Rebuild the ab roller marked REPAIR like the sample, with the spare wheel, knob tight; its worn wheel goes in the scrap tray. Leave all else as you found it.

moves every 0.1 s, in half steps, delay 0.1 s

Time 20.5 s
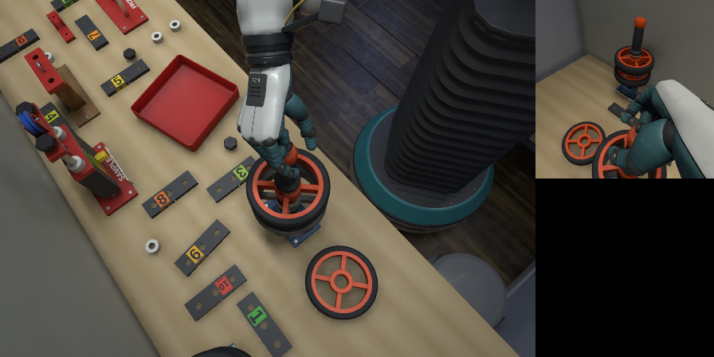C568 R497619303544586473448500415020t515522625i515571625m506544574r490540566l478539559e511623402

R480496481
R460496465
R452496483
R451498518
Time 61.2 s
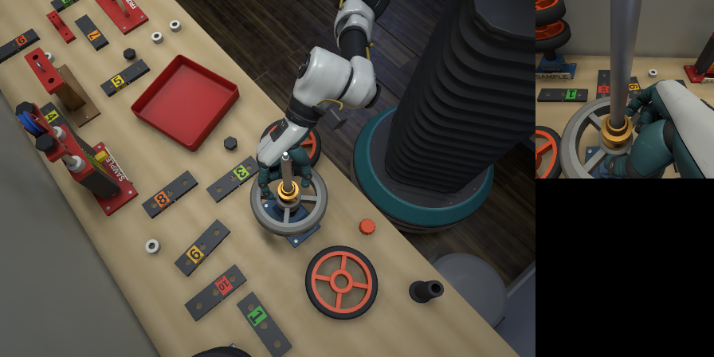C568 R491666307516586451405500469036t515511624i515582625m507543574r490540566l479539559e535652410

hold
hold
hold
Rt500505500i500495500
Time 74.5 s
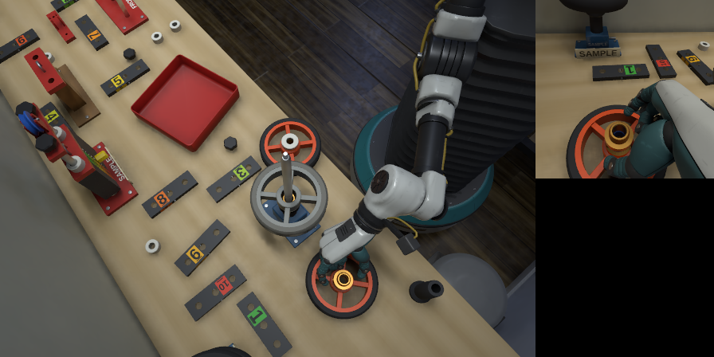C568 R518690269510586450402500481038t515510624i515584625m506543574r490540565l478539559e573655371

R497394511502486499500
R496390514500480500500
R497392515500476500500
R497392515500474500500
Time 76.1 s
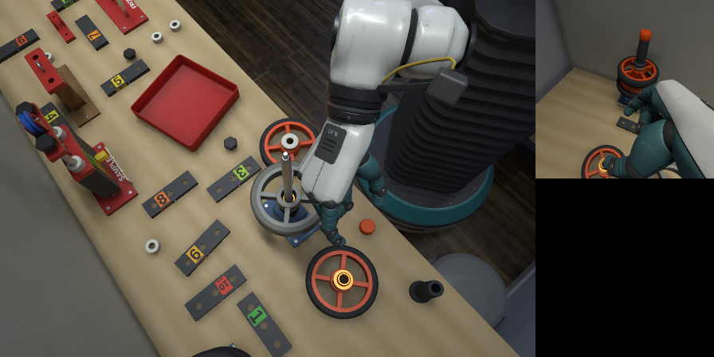C568 R515615279535586463428500431038t515510624i515584625m506543574r490540566l479539560e542634361

hold
hold
R504498503
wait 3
R503498501 B500500495
B500500481
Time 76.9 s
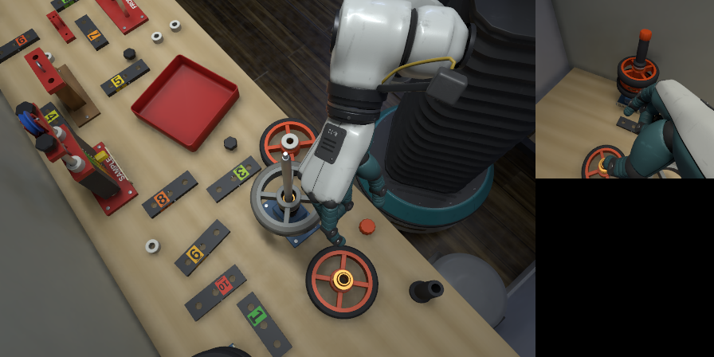C568 R515615279535586463427500431038t515510624i515584625m506543574r490540566l479539560e542634362

B500500463
B500500450
B500500445
B500500449
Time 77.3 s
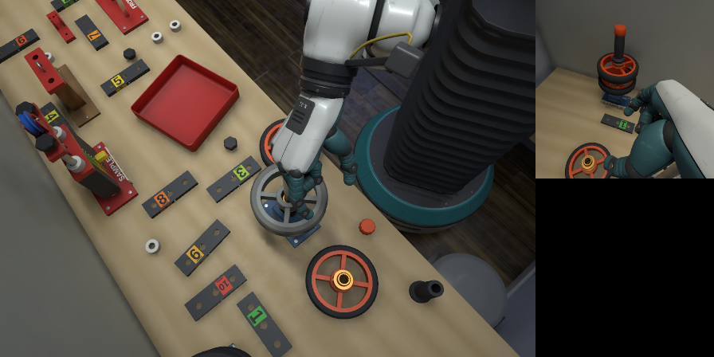C568 R503616290531586460421500439038t515510624i515584625m506543574r490540566l479539560e538634370

B500500462
B500500481
hold
hold
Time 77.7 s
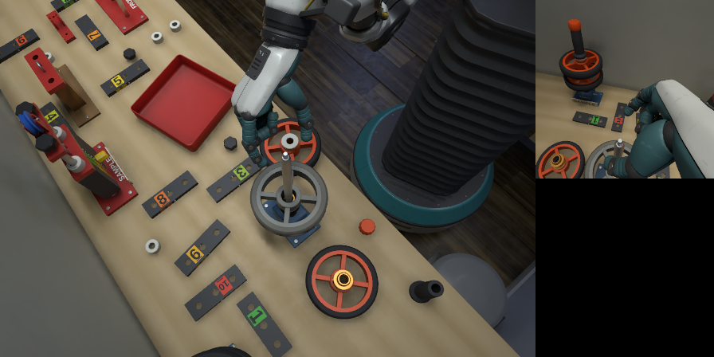C568 R491616306527586456415500448038t515510624i515584625m506543574r490540566l479539560e535634380

hold
hold
hold
R504514503
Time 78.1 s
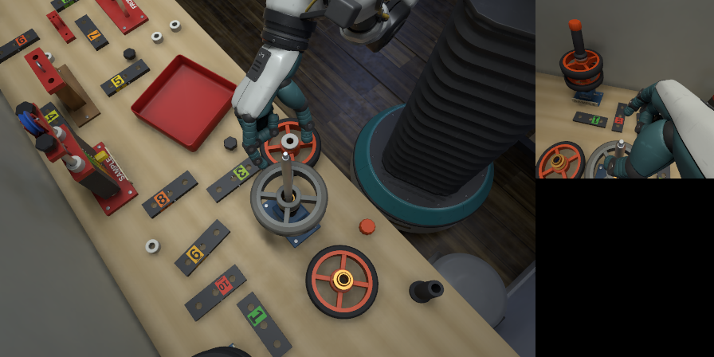C568 R491616305527586456415500448038t515510624i515584625m506543574r490540566l479539560e535634380

R504536503
R504560503
R502578504
R503592505
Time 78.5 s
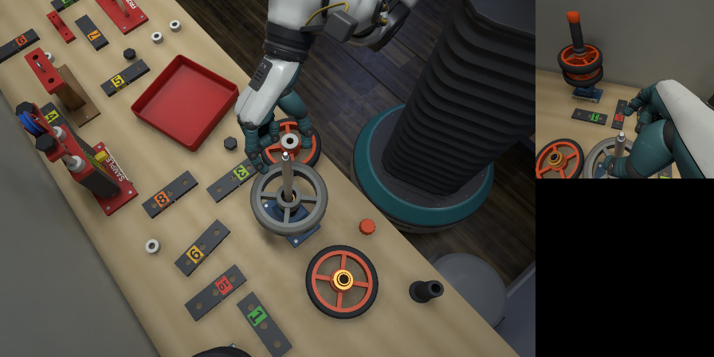C568 R491623305527586457415500448038t515510624i515584625m506543574r490540566l479539560e537638384

R503600505
R503600505
R504598503
R503594501
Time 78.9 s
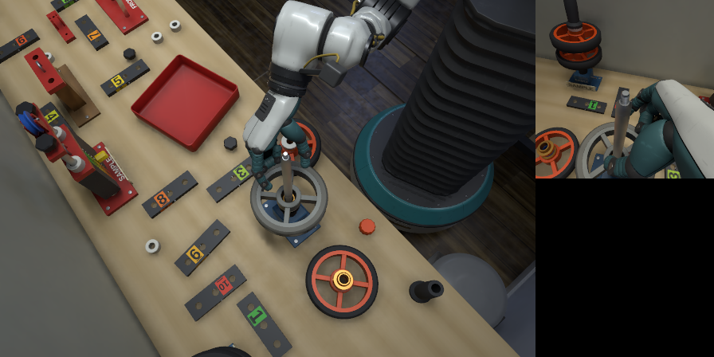C568 R491645306527586457415500448038t515510624i515584625m506543574r490540566l479539560e542648393

R503590501
R504576503
R504558503
R503536501498500501500
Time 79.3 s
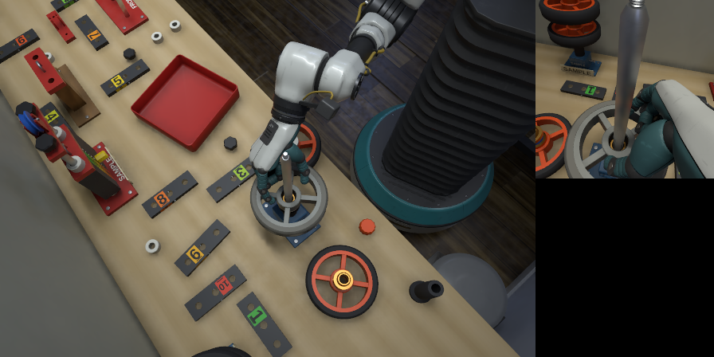C568 R491666306527586457415500448038t515510624i515584625m506543574r490540566l479539560e548654399

R503524501
R503510501
hold
hold
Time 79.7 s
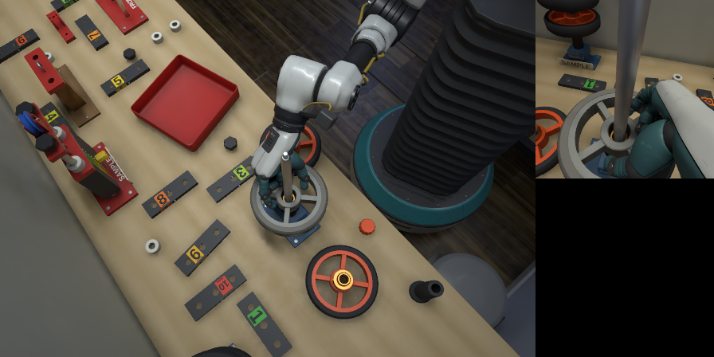C568 R491671306527586456415500448038t515510624i515584625m506543574r490540566l479539560e548655400

Rt500504500i500495500
hold
Rt500504500i500495500
Rt500504500i500495500
Ri500495500
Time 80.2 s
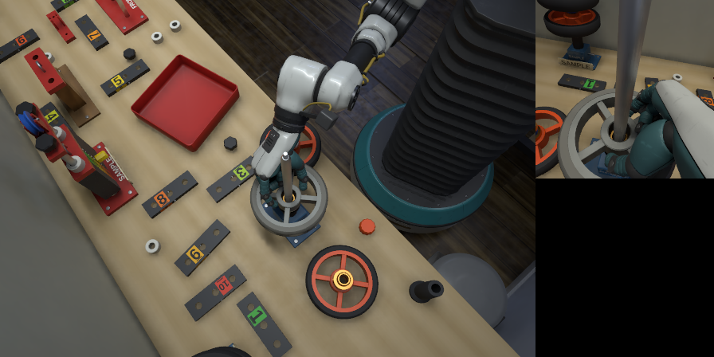C568 R491671307527586456415500448032t515514624i515579625m506543574r490540566l479539560e549655400

Rt500504500i500495500
Rt500504500i500501500
Rt500509499i501490499m500500499r500500499l500500499
Rt502519496i503480496m501500497r500500497l500500497
Rt502528493i504470492
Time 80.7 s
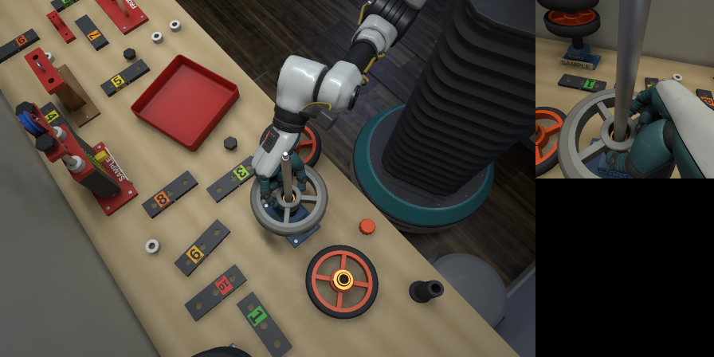C568 R491671307527586456415500448028t515517624i515577625m506543574r490540566l479539560e549655400

Rm500500497r500500497
Rt502528493i503470492m500500497r500500497l501501497
R503494501i503471491m500500497
R503480501t503529492m500500497r500500497
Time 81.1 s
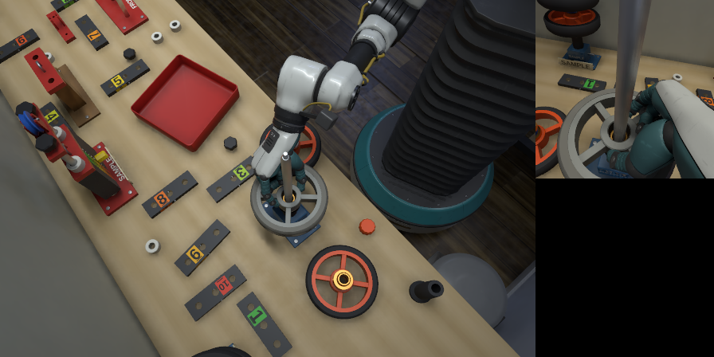C568 R491671306527586456415500448025t515518624i515575625m506543570r490540562l479539556e549655400

R503464501m500500497r500501497l500500498
R502440499500500500500
R503422501m500500497r500501497l500500498
R503406501
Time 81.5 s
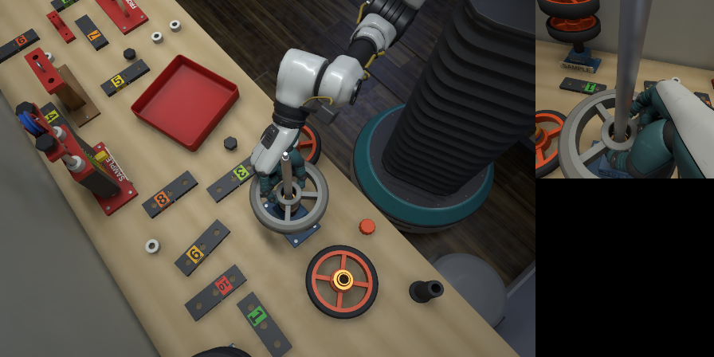C568 R491665306527586456415500448025t514518624i514575625m506543566r490541558l479540553e547654399

R503394501
R503392501m500501498r499501499l500501499
R503390501
R503390501
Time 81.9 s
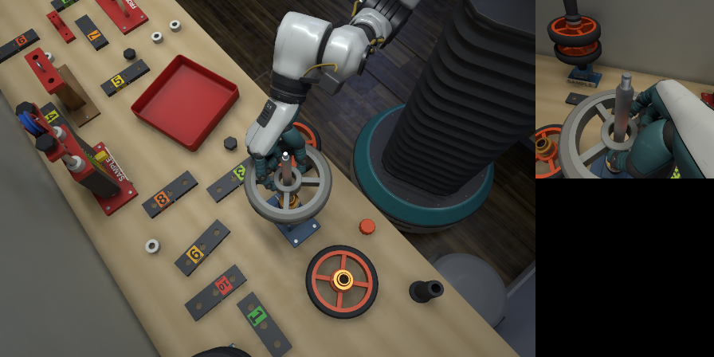C568 R491641306527586456415500448026t514518624i514575625m506544563r490542556l478541552e540646391

R503392501
R503392501
R503400501
R503422501
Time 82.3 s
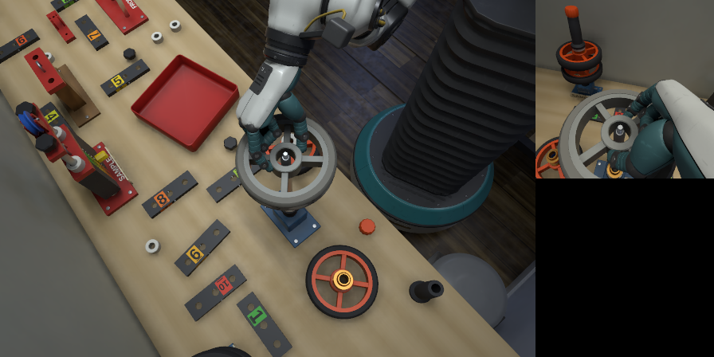C568 R491622306527586456415500448026t514518624i514575625m506544563r490542556l478541551e536638385

R504444500
R503470501
R503486501
hold
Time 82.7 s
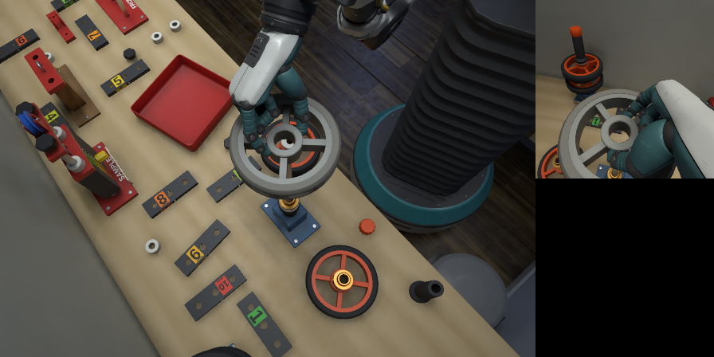C568 R491610306527586456415500448026t514518624i514575625m506544563r490542556l478541551e533631379

hold
R493492516500506500500
R478488535500512500500
R460484556498520501500
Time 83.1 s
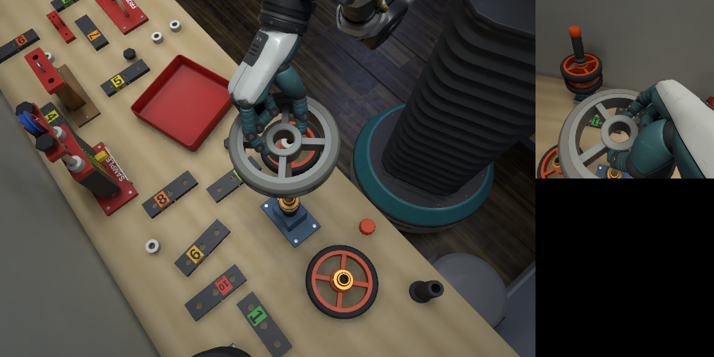C568 R490610307527586456414500449026t514518624i514575625m506544563r490542556l478541551e533631380

R448486572498528501500
R441498580500532500500
R441518580500532500500
R444538576500530500500
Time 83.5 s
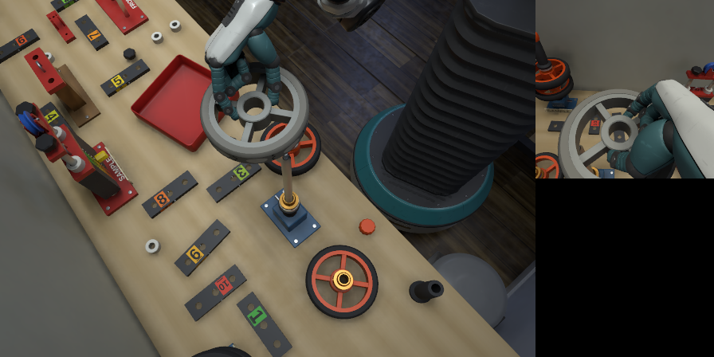C568 R479609321518586451406500466026t514518624i514575625m506544563r490542556l478541551e525631393

R448552572500528500500
R452560567501528502500
R453566564501528502500
R458570560500526500500
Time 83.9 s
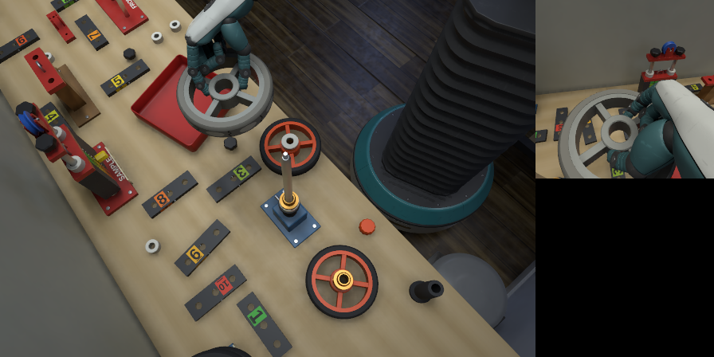C568 R465622338505586449401500490026t514518624i514575625m506544563r490542556l478541551e519633423

R458572557500526500500
R458576560500526500500
R458574557500524500500
R457574558500524500500
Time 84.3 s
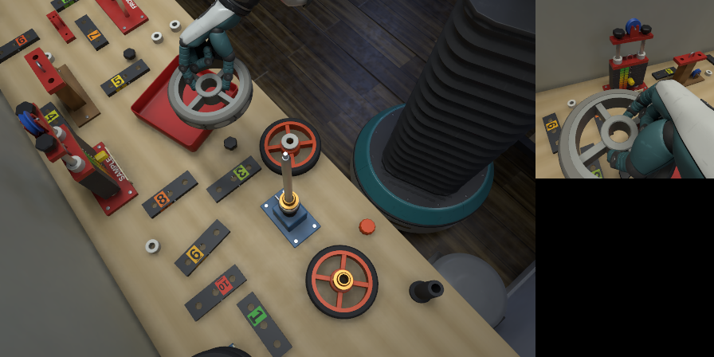C568 R456637349497586448400500506026t514518624i514575625m506544563r490542556l478541551e519631437

R458572557500524500500
R458574557501526502500
R457576558501526502500
R458576557500524500500
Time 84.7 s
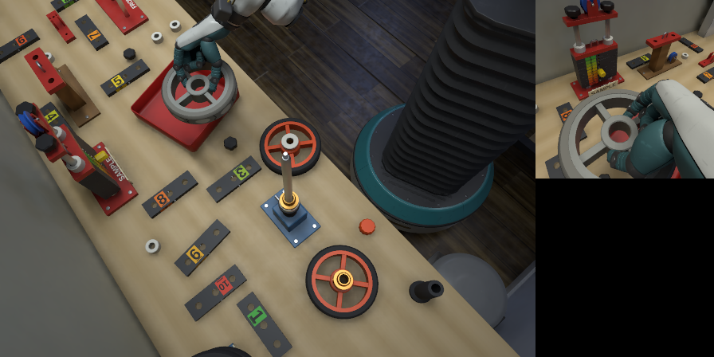C568 R446654362487586450403500524026t514518624i514575625m506544563r490542556l478541551e521630446

R458572557500522500500
R457574558503522501500
R457572555501522502500
R461570553500522500500
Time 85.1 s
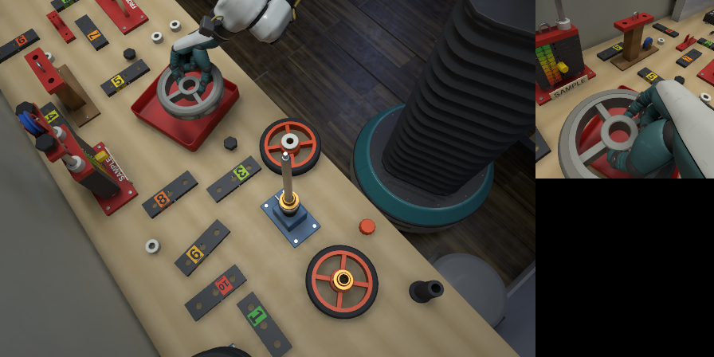C568 R436671374479586453408500540026t514518624i514575625m506544563r490542556l478541551e525635446

R463564550500520500500
R473548538501516502500
R482530526501512502500
R493512513
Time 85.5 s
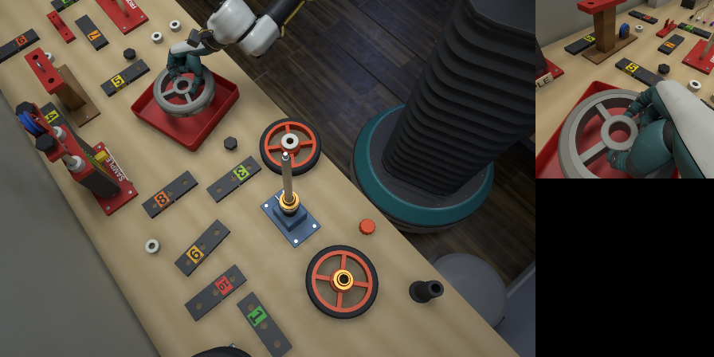C568 R428685385473586456415500553026t514518624i514575625m506544563r490542556l478541551e528640441

hold
hold
hold
hold
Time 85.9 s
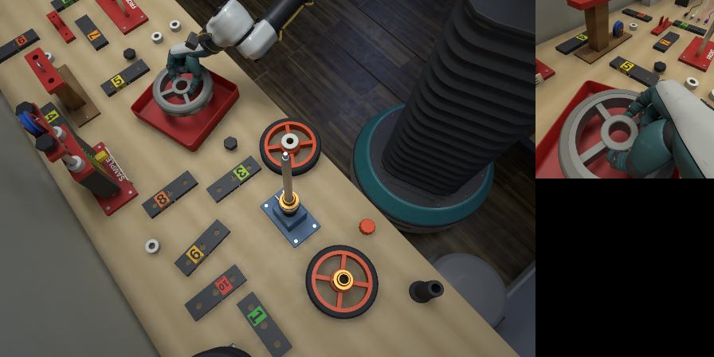C568 R426687386472586457416500555026t514518624i514575625m506544563r490542556l478541551e528641440

hold
R502492499
hold
hold
hold
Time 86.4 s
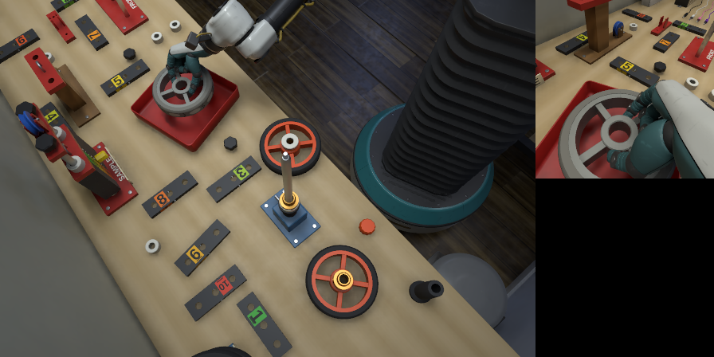C568 R426687386472586457416500555026t514518624i514575625m506544563r490542556l478541551e528641440

R500510500
R500528500
R502542499
R502546499
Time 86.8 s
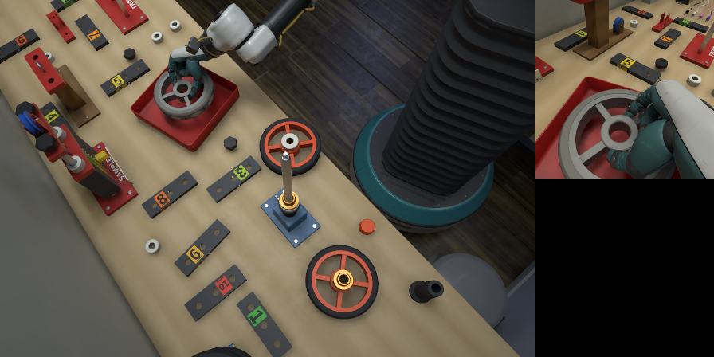C568 R426692386472586457416500555026t514518624i514575625m506544563r490542556l478541551e529642438

R503540501
R504530500
R504520500t505529493m500501500r500501499l500501499
R504514500
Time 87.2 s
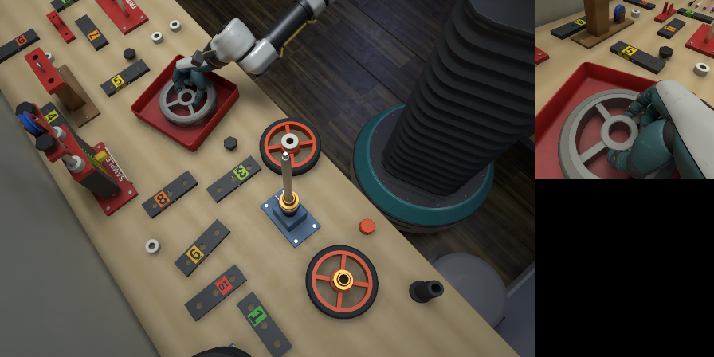C568 R426701386472586457416500555026t514518624i514575625m506544563r490542556l478541551e531645432

R503504501
hold
R503498501
Rt502530492i504472492
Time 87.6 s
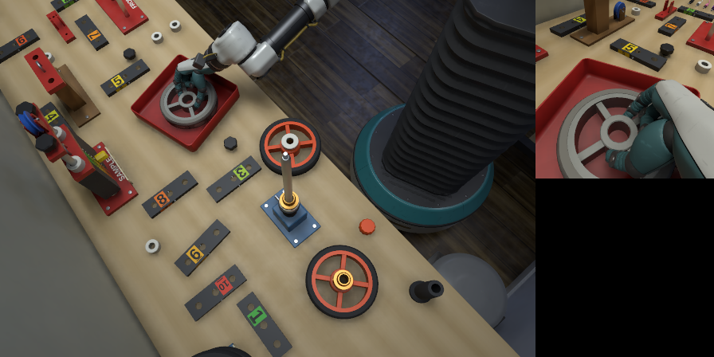C568 R426702386472586457416500555027t516518625i514574625m506545563r490543555l478542551e531646431

Rt501523495i503479495
Rt500508499i501493499
Rt500499500i500501500
Rt500497500i500503500
Rt500495500i500504500
Rt500491499i501509500m500499505r500498504l501498503
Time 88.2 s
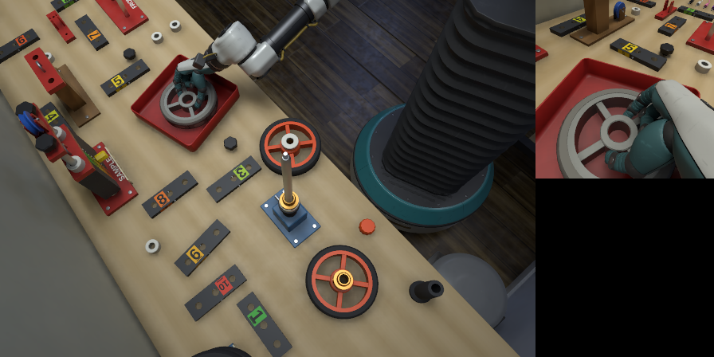C568 R426702386472586457416500555030t516516625i514576625m506545563r490543555l478542551e531646431

R502496499t499494499i501507500m500498507r500499503l500499503
Rt499497500i501504500m500499508r500498507l501498506
R503492501t499501500m500500506r500499504l500499503
R503476501i500499500m500500505l501498504
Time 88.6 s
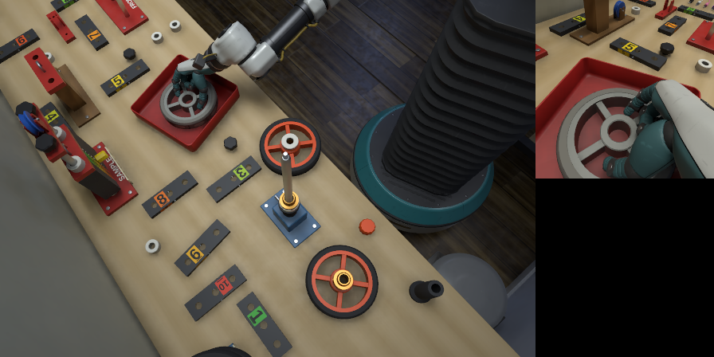C568 R426703386472586457416500555040t515508624i515584625m506543569r490541559l478541554e531646430

R503454501r500500502l501499503
R501432502r500500502
R502418499r500500502
R503428501r500500502l500500501
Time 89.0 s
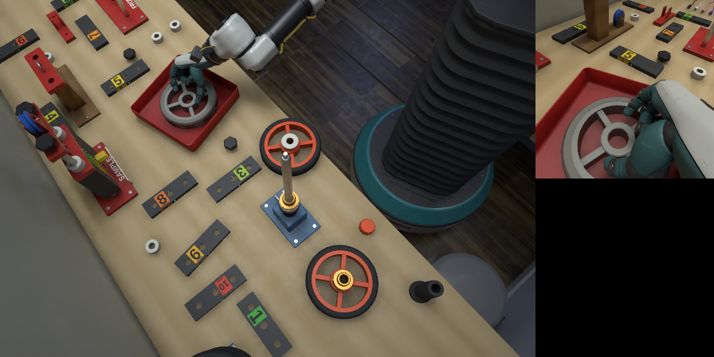C568 R426695386471586457416500555038t515510624i515583625m506543574r490540563l479539558e530644435

R504446500r500500502
R502470499
hold
hold
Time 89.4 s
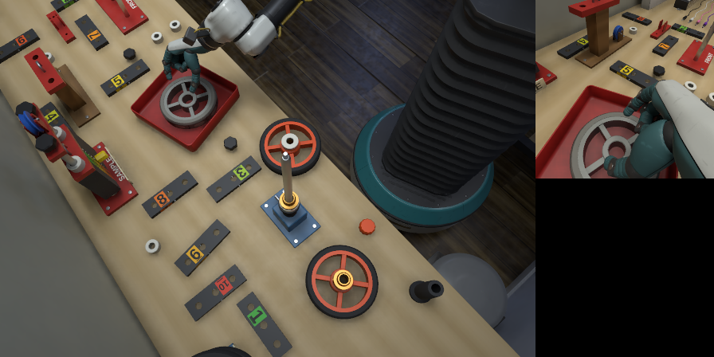C568 R426684386472586457416500555038t515510624i515583625m506543574r490540566l478539559e527639441

hold
hold
B500500501
B500500511
B500500528
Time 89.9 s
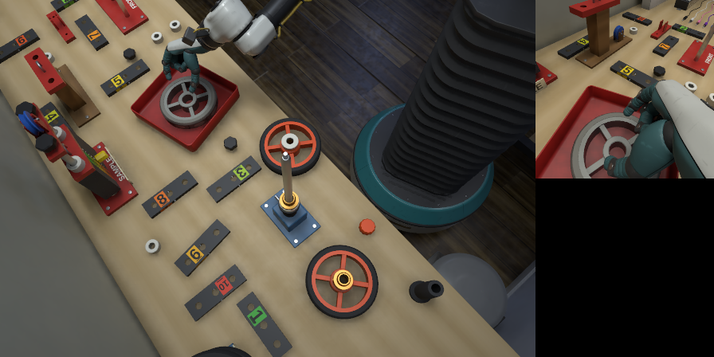C568 R426684385472586457416500555038t515510624i515583625m506543574r490540566l478539559e527639441

B500500545
B500500553
B500500554
B500500545
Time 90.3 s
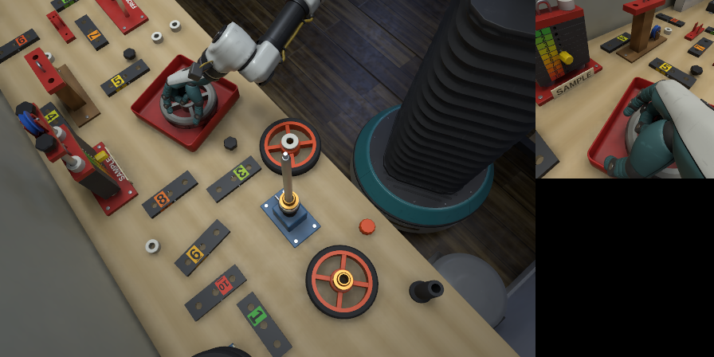C568 R430684358478586454410500543038t515510624i515583625m506543574r490540566l478539559e523639429

B500500529
hold
hold
hold
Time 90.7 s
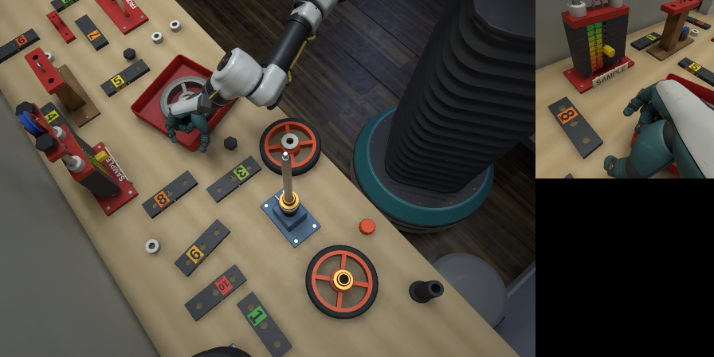C568 R434684344481586452407500536038t515510624i515583625m506543574r490540566l478539559e522639419

hold
hold
R519492494500498500500
R542486489
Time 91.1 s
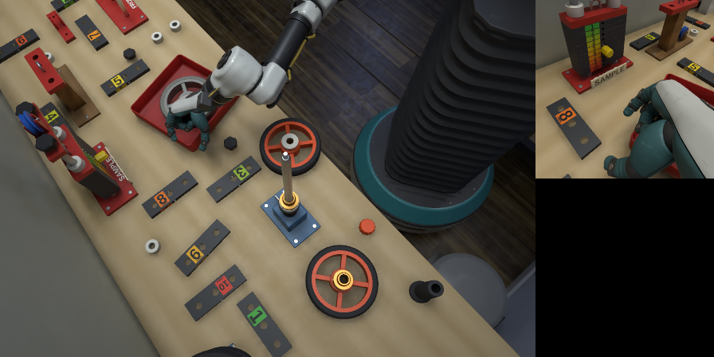C568 R435684344481586452407500536038t515510624i515583625m506543574r490540566l478539559e522639419

R565480481500496500500
R584476474500492500500
R596472470500490500500
R599472468500492500500
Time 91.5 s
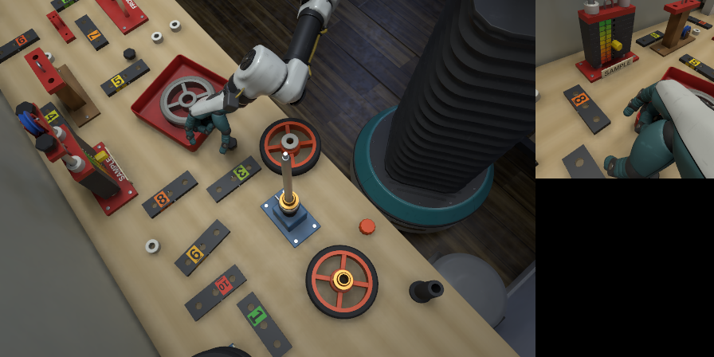C568 R449680340483586452405499532038t515510624i515583625m506543574r490540566l478539559e523640424

R600472466500490500500
R600474466499490498500
R599472464499490498500
R599472464500490500500
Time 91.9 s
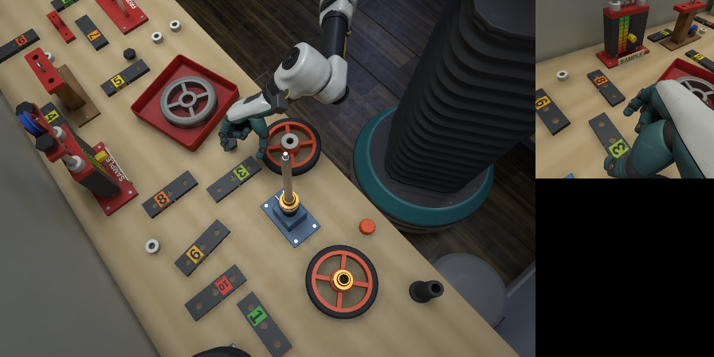C568 R470674333486586450403500526038t515510624i515583625m506543574r490540566l478539559e529646425

R601472463500488500500
R601474463502488499500
R598476458500486500500
R594482451500484500500
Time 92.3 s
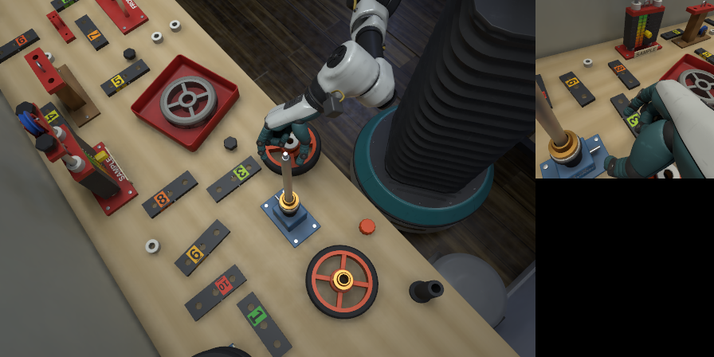C568 R491669325490586450402500518038t515510624i515583625m506543574r490540566l478539559e543657417

R589490442500480500500
R584496433500478500500
R570506423500474500500
R554516416499470498500
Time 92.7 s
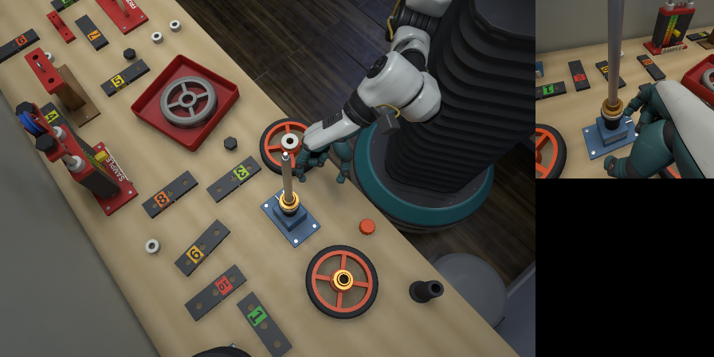C568 R510668312498586449400499503038t515510624i515583625m506543574r490540566l478539559e564665402

R539526408499466498500
R524534402500466500500
R511538403498466501500
R504542404498466501500
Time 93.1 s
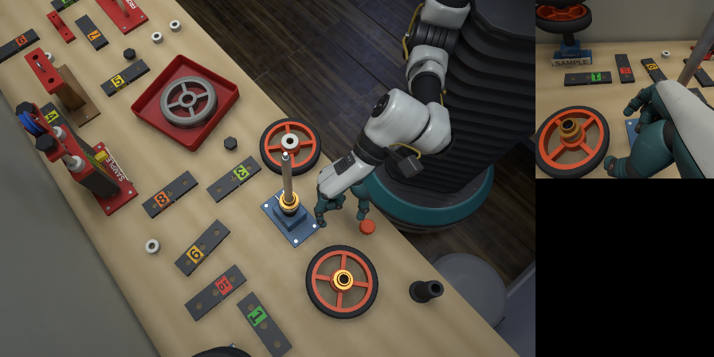C568 R517674292511586450402500479038t515510624i515583625m506543574r490540566l478539559e571663390

R503542409499466498500
R502538417499470498500
R499526439498478501500
R499516457498484501500
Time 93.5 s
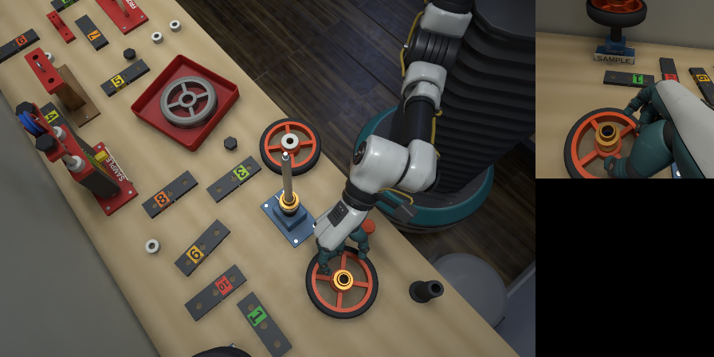C568 R518683273522586454410500457038t515510624i515583625m506543574r490540566l478539559e567658378

R499506482
R500500496
hold
R501496502500500500500
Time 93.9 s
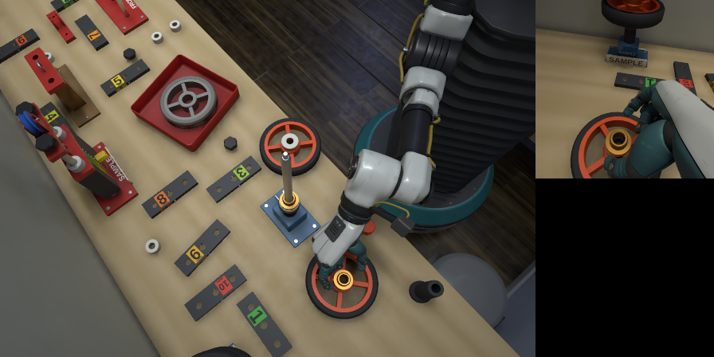C568 R518685269524586455412500452038t515510624i515583625m506543574r490540566l478539559e566655373

R501496502
hold
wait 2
R503512501500498500500
R503530501500496500500
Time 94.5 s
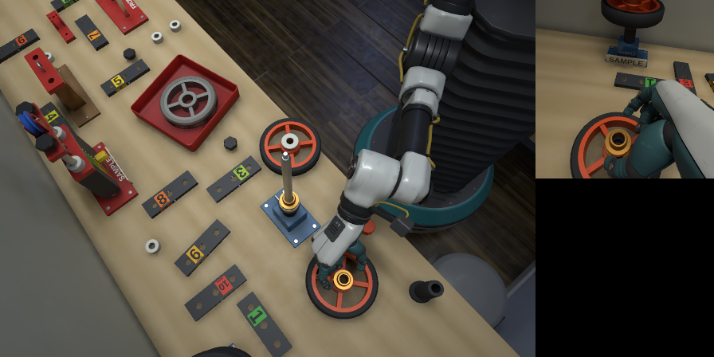C568 R518685269525586455412500452038t515510624i515583625m506543574r490540566l478539559e566655373

R503546501500496500500
R503554501
R503552501
R503542501
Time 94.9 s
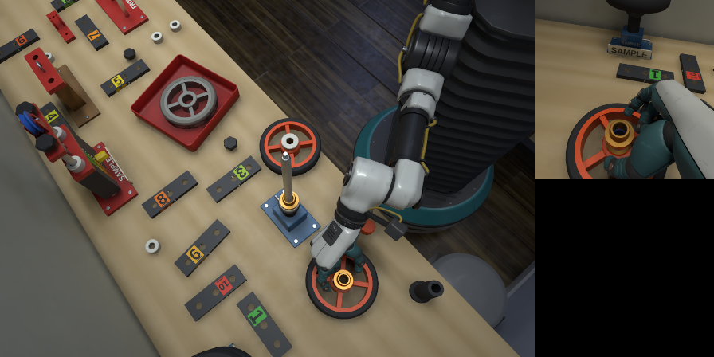C568 R518695269526586456413500450038t515510624i515583625m506543574r490540566l478539559e566655374

R503530501
R501522502
R501510502
hold
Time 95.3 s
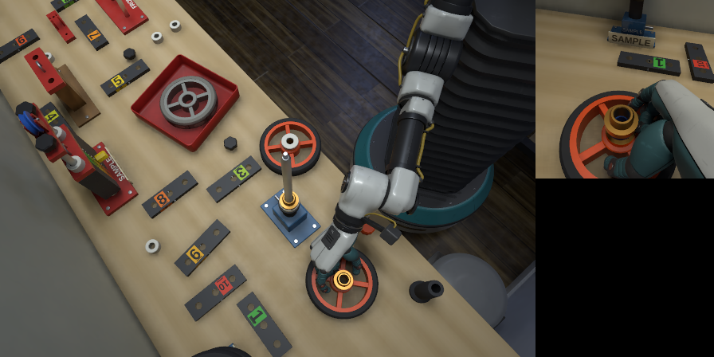C568 R518703269526586455413500450038t515510624i515583625m506543574r490540566l478539559e566655373

hold
Rt500505500i500494500
hold
Rt500505500
Rt500504500i500495500
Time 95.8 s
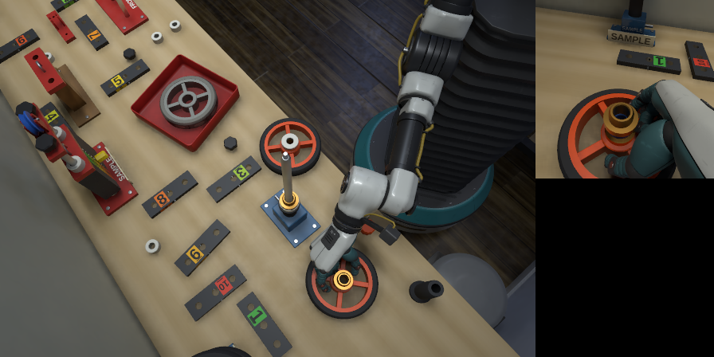C568 R518703269526586455413500450033t515513624i515579625m506543574r490540566l478539559e566655373

Rt500504500i500495500
Rt500499500i500499500
Rt501509499i501491499m500500499r500500499l500501499
Rt502520497i503480496m500500497r500500497l501501498
Rt502529493i503472492l501501497
Rm500500497r500500497
